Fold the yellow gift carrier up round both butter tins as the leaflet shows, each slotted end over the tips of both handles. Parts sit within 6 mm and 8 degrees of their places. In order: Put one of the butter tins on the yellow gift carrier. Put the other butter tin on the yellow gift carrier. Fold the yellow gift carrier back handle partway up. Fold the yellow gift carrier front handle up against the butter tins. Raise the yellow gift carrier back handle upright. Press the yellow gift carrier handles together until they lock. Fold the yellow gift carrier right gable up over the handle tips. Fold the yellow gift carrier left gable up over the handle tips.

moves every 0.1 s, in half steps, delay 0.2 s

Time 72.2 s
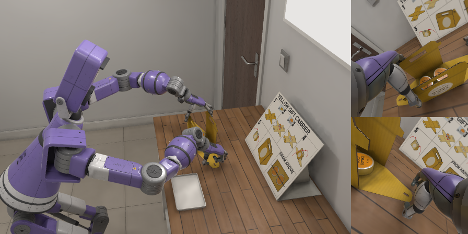C533 R534767558503600501597497526035t515513611i515582612m506544574r490541566e469721487 L519740616501600500403501474096t515516621i521388620m504387622r487389619e427697643

L500494500t501483503i500509503r500504502
L500498500502500498500t500488502
Lt500494502i500504502m500504502
L500500500499500496500t500493503i500505503m500505503r500504500
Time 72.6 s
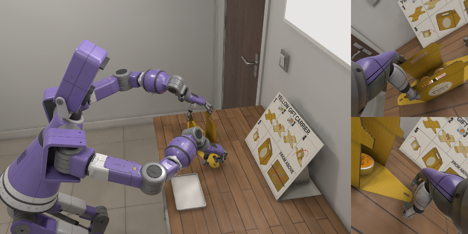C533 R534767558503600501597497526035t515513611i515582612m506544574r490541566e469721487 L519739616502600501403502474090t515500624i521397623m504392623r487393621e426697643

Lr500504500
L500502500502500498500t500492501i500506502m500505501r500505500
L500502500502500498500t500490500i500509502m500508500r500508500
L500502500502500498500
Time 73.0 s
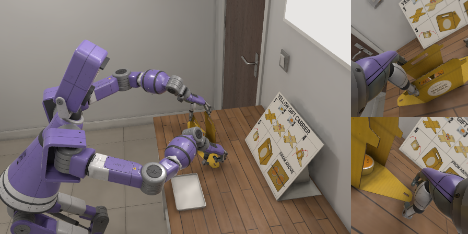C533 R534767558503600501597497526035t515513611i515582612m506544574r490541566e469721487 L519739616504600501403504474076t515492627i521403626m504399626r487398621e426697644

L498502500
L498502500500500498500t500497499i500503500m500503500r500502500
L500502500502500498500t500497499i500503500r500502500
L500502500502500498500t500497499i500503499m500502500r500502500
